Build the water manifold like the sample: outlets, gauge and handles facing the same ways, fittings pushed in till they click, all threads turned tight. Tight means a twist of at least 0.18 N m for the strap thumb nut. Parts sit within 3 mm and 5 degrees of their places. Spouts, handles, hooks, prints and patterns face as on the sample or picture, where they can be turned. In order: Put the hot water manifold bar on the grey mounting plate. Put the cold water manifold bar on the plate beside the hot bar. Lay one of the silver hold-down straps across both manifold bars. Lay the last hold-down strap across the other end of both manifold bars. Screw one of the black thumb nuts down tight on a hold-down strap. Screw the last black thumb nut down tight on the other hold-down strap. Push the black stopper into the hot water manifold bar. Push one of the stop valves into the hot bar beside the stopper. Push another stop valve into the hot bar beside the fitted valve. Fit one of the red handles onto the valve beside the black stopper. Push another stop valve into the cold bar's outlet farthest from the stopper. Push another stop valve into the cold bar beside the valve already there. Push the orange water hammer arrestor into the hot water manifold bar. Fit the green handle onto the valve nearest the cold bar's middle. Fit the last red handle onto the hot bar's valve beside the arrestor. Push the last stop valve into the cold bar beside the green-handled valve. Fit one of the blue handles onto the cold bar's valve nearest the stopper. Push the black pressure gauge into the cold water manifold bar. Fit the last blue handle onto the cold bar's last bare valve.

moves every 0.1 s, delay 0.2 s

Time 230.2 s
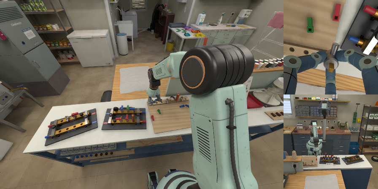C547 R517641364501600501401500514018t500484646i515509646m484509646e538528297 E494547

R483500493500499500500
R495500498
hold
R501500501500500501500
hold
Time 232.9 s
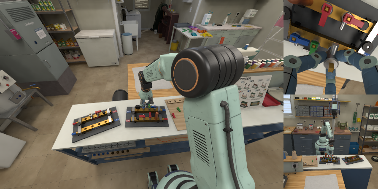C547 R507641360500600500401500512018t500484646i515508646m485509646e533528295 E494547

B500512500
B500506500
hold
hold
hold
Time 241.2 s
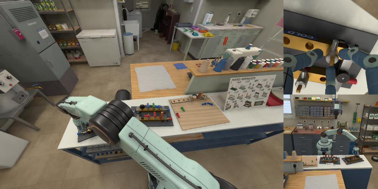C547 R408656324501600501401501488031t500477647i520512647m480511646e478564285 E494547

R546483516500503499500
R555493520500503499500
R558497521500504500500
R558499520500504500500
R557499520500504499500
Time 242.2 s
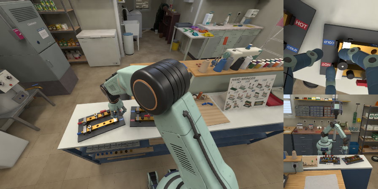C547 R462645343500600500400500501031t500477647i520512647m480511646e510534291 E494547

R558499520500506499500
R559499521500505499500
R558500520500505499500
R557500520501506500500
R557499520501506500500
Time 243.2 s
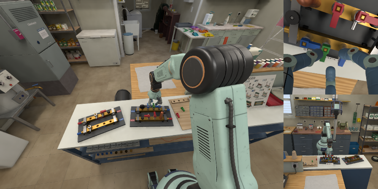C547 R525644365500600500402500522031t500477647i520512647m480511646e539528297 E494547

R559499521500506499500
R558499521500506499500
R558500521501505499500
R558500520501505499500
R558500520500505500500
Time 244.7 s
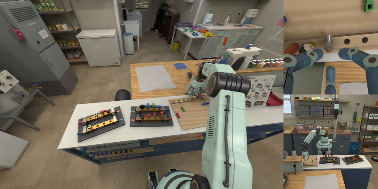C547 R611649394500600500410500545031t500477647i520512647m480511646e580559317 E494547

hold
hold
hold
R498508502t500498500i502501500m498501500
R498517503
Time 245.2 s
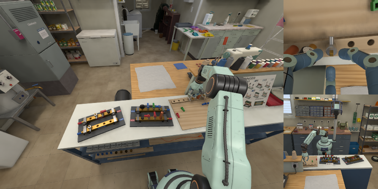C547 R612654394500600500410500545031t500477647i520512647m480511646e581562319 E494547

R499522502t500498500
R500522501m499501500
R500516500
R500510500
hold
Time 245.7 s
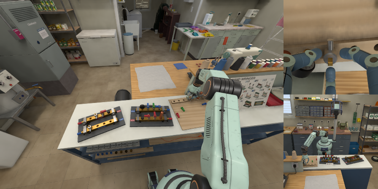C547 R611663395500600500410500545035t500475647i522513647m478512646e581567321 E494547

hold
R500500500
hold
Rt500506500i495497500m505497500
Ri496498500m504498500
Rt500510496i488493495m512493495
Rt500505500i496498500m504498500
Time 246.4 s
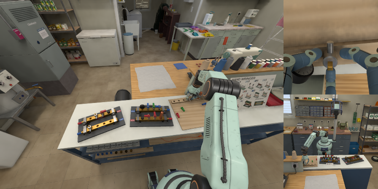C547 R611665395500600500410500545034t500476647i522512647m478512647e581569321 E494547

Rt500502501i499500501m503498501
Rt500510496i487493494m512493494
Rt500522486i472484479m527484480
Rt500526483i468481474m531482474
R500498500
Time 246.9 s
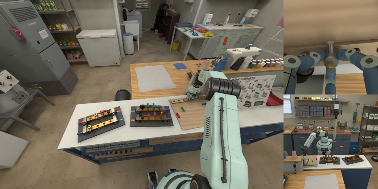C547 R612665395500600500410500545022t500482647i517510647m484509647e581569321 E494547

R500487500
R499474499t500525484i468482474m531483475
R493463498i467481473m531482474
R485459495t500526483i467481472m532482473
R469464489499499500500t500528481i464480469m535480470
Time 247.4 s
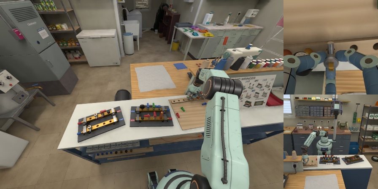C547 R611659395500600500410500545018t500484645i515509645m486508645e581565320 E494547

R453475484499498500500
R444487481500497500500i464480468
R441496480
R441500479499498501500
R440500479499497501500
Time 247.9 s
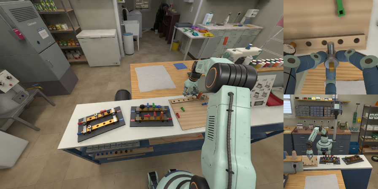C547 R592644389501600501409500542017t500484645i515509645m486508645e569546312 E494547

R441500479500497500500
R440500479500497500500
R440500479499497501500
R441500480499497501500
R441500480500497501500
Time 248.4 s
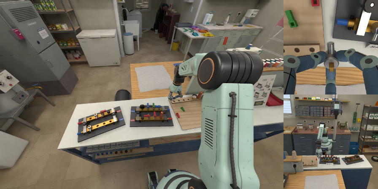C547 R559644377501600501407501538017t500484645i515509645m486508645e554534305 E494547

R441500479500496501500
R440500479499496500500
R441500480499497500500
R440500480500497501500
R441500479500496501500
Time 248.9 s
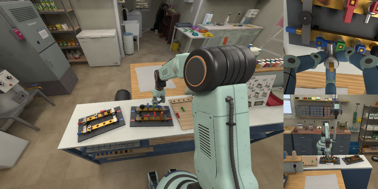C547 R530644367501600501405500532017t500484645i515509645m486508645e540529299 E494547

R441501479500496501500
R440501479499497501500m535481469
R440500479499497501500
R440500480500496501500
R441501479500497500500
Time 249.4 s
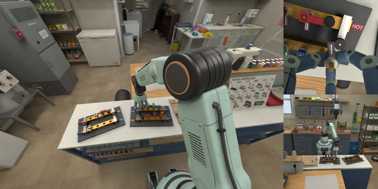C547 R494645355501600500403501526017t500484645i515509645m486508645e526529295 E494547

R441500479500497500500
R440500480500497501500
R441500480500497501500
R441501479500497501500
R440501479500497501500
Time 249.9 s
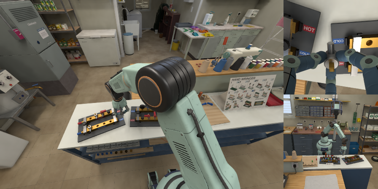C547 R464645345501600500402501520017t500484645i515509645m486509645e511534291 E494547

R441501480500497501500
R443502480
R451509483500498501500
R462516487
R477522492
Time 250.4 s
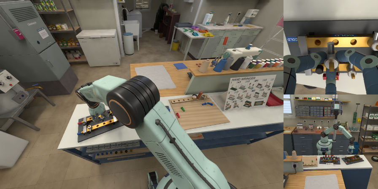C547 R429645333501600500401501515017t500484645i515509645m486509645e493546288 E494547

R491523497
R498515499
hold
hold
Rt500527483
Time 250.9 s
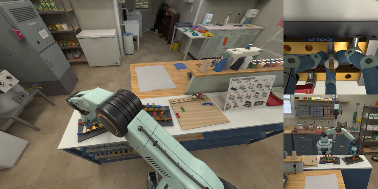C547 R417655329500600500401500514017t500484645i515509645m486509645e485556287 E494547

hold
R501501500499502501500
R503503499498503501500
R502505499499502501500
R500506500
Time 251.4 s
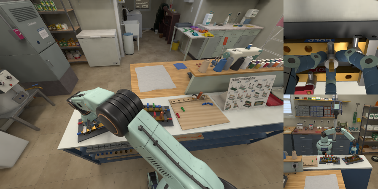C547 R418656329499600499401499515017t500484645i515509645m486509645e485556288 E494547

R500507500
R500508500
R500509500
R500509500
R500509500
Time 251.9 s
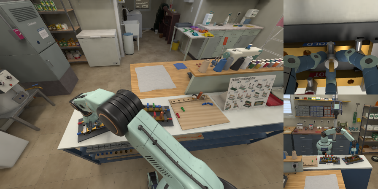C547 R418660328499600499401499516017t500484645i515509645m486509645e485557288 E494547

R501511500
R501515500
R500518500t500528481i464480469m534480470
hold
R500515500
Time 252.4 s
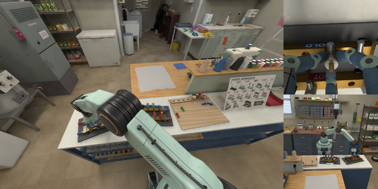C547 R417662329498600500401498517017t500484644i515509644m486509644e484559289 E494547

R500510500
R500504500
R500501500
R500498500
hold
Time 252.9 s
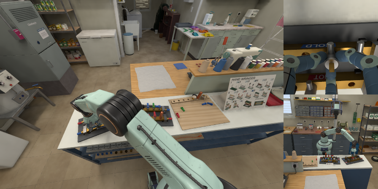C547 R418661328498600499401498517017t500484644i515509644m486508644e484558289 E494547

hold
Rt500522487i471484479m527484480
Rt500508497i489494495m510494495
Rt500499500i501500500m499500500
Rt500497500i502501500m498501500
Rt500497499i502501499m498501499
hold
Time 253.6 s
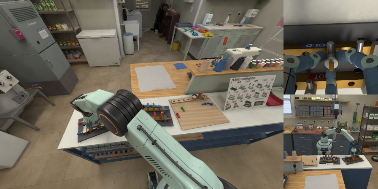C547 R418661328498600499401499516020t500483645i516509646m485509645e484558289 E494547

Rm499501500
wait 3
R500498500
R500488500
R501477501
R506467503i501501500m499500500
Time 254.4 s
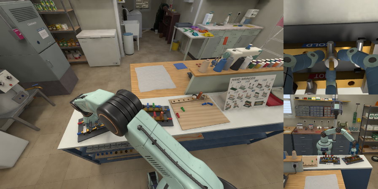C547 R418660328499600499401499516025t500480644i519510645m482511645e485558289 E494547

R514461505500501500500t500497501i502502501m497501501
R528463510500505500500t500496502i503502502
R543473516500509500500t500496502m497502502
R552485520499511500500t500497501i502501501
R556494521499513499500t500498501m498501501
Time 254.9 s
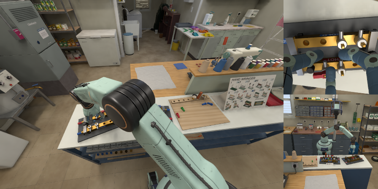C547 R427642332498600500402498521031t500477645i521512646m480511645e492546287 E494547

R557499521500514499500
R558500521500515499500
R558500521500516499500
R556500521500516499500
R556500520500515499500
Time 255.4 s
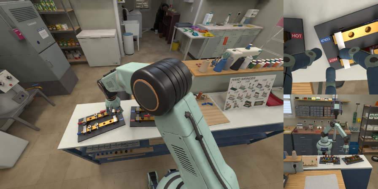C547 R458639343498600499411498546035t500474647i522513647m478513647e510533290 E494547

R557500521500515499500
R557499521500515500500
R557499521500515500500
R553500519500513499500
R548500518500510499500
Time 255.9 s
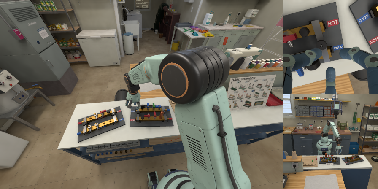C547 R486639353498600500426498567035t500474647i522513647m478513647e525528292 E494547

R540500515500507499500
R532500511500505499500
R518500506501503499500
hold
R500500500
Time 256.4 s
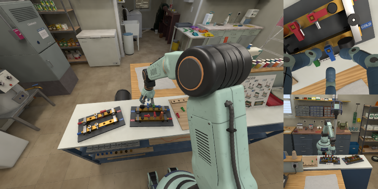C547 R510639362498600500439499579035t500474647i522513647m478513647e535527295 E494547

hold
hold
B500496500
B500489500
B501482500
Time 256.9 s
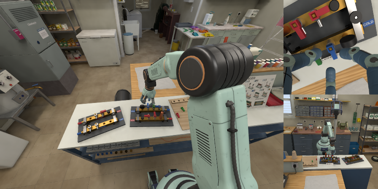C547 R512639362499600501440499580035t500474647i522513647m478513647e535527295 E494547

B501476500
B501471500
B500468500
B500468500
B501468500
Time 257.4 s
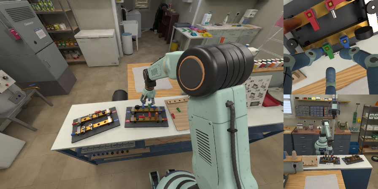C547 R512639362499600501440499580035t500474647i522513647m478513647e536527295 E494547

B501470500
B501475500
B501481500
B500488500
hold
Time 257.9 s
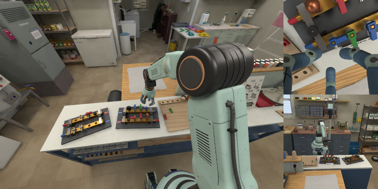C547 R512639362498600501440499580035t500474647i522513647m478513647e534527294 E494547

hold
hold
hold
hold
hold
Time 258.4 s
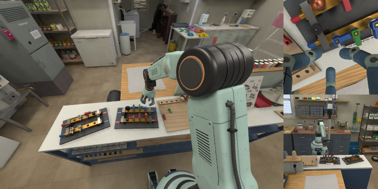C547 R512639362499600501440499580035t500474647i522513647m478513647e536527295 E494547

hold
R513500505500502500500
R529500510500505500500
R541500515500507500500
R547500517500509500500
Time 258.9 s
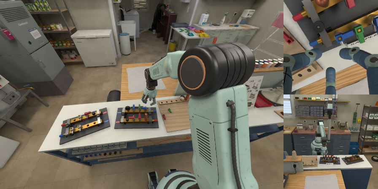C547 R514639363499600501441499581035t500474647i522513647m478513647e537527295 E494547

R553500519500512499500
R556499520500514499500
R558500521500515499500
R559500521500516499500
R557500521500516499500
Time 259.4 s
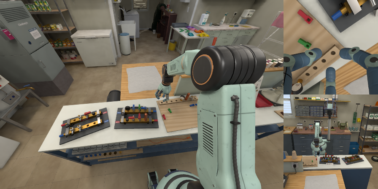C547 R544639373499600500461499592035t500474647i522513647m478513647e547529300 E494547

R556500520500516499500
R557500520500516499500
R558500521500516499500
R558500521500514499500
R555500520501513499500
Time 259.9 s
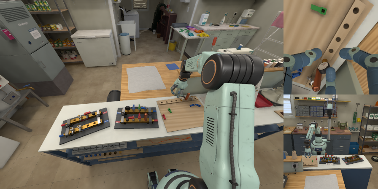C547 R576639385500600500490500600035t500474647i522513647m478513647e560537307 E494547

R551500518501511499500
R543502515500508500500
R530509511500505500500
R516515507500503499500
R506511503
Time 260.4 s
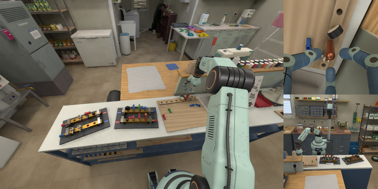C547 R603639394500600500511500599035t500474647i522513647m478513647e574552315 E494547

hold
R500500500501500500500
hold
hold
hold
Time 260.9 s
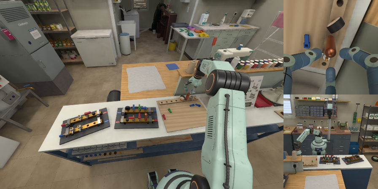C547 R605643395500600500512500599035t500474647i522513647m478513647e577557317 E494547

hold
R500508500
R500515499
R500517499
R500517500
R500517500
R500515500
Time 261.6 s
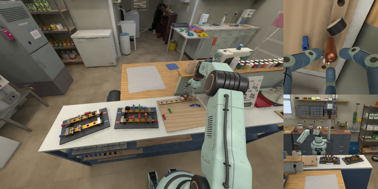C547 R605648395500600500512500599035t500474647i522513647m478513647e577558318 E494547

R500512500
R500509500
R500505500
hold
hold
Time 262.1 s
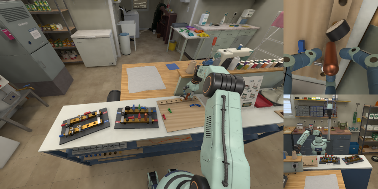C547 R605655395500600500512500599035t500474647i522513647m478513647e577561319 E494547

Rt500506500i495497500m506497500
Rt500512500i490494500m511494500
Rt500512500i490494500
Rt500509496i489494495m511493494
Rt500517489i478487484m523486483
Rt500523484i471483476m530482475
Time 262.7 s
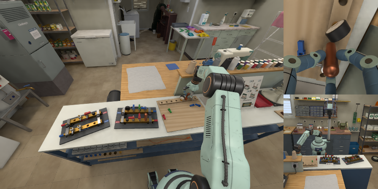C547 R605656395500600500512500599020t500483648i516509647m484509648e577561319 E494547

R500498500t500524485i471484477
R500487500t500527483i467482474m533481473
R498474500t500528482i466481472m534481471
R493463498t500529481i466481471m535480470
R485457496500499500500t500530479i464480468m536479467
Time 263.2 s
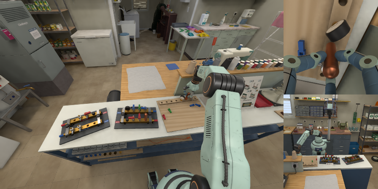C547 R605655395500600500512500599017t500484645i514508645m486508646e577561319 E494547

R468462491499496500500t500530480
R451473486499493500500
R441485483500491500500
R438493482500489500500
R439498483499488500500
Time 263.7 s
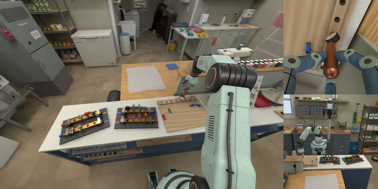C547 R592636391500600500507500600016t500484645i514508645m486508646e569546312 E494547

R438498483499488500500
R437498483500488501500
R439498482500488501500
R438498482500488501500
R438498483499489500500
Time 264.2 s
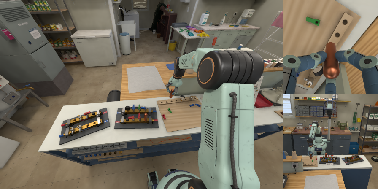C547 R558634382501600500485500599016t500484645i514508645m486508646e553533304 E494547

R442498484499490500500
R446498485500491501500
R455498487500493501500
R465498490500496501500
R481499494499498501500
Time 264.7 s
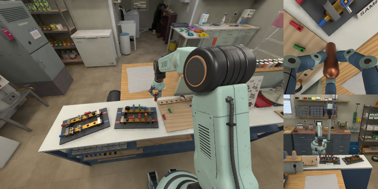C547 R529633374501600500467500594016t500484645i514508645m486508646e540529298 E494547

R494500498
hold
hold
hold
B500503500
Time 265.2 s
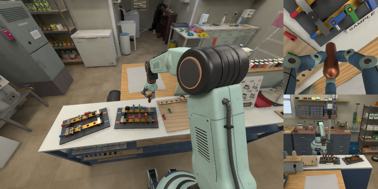C547 R516632370500600500461500592016t500484645i514508645m486508646e537529297 E494547

B500507500
B500513500
B500518500
B500522500
B500526499
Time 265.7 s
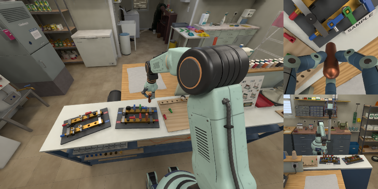C547 R516632370500600500462500592016t500484645i514508645m486508646e536529297 E494547

B500529499
B500532500
B500534500
B501536500
B501537499
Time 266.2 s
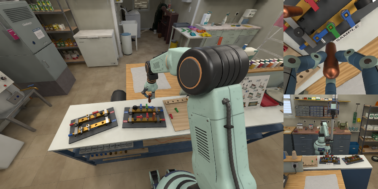C547 R516632370500600500462500592016t500484645i514508645m486508646e535529297 E494547

B500536499
B500535500
B500535500
B500533500
B500529499
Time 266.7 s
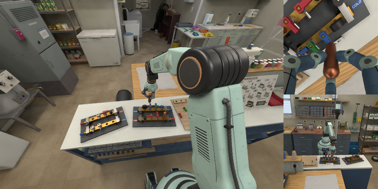C547 R516632370500600500462500592016t500484645i514508645m486508646e537529297 E494547

B500525499
B500522500
B500517500
B500513500
B500508500
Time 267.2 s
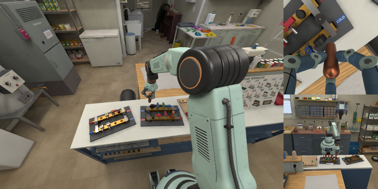C547 R516632370500600500462500592016t500484645i514508645m486508646e537529297 E494547

hold
hold
R499499499
R486499496500498500500
R470499492500496500500t500529481
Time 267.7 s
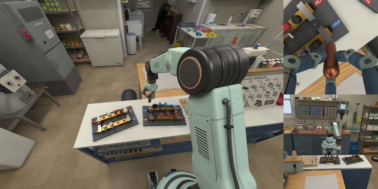C547 R516632370500600500462500592016t500484645i514508645m486508646e537529297 E494547

R458499488500495500500
R450498485500493500500
R445498484500491500500
R440498483500490500500
R439498483500489501500
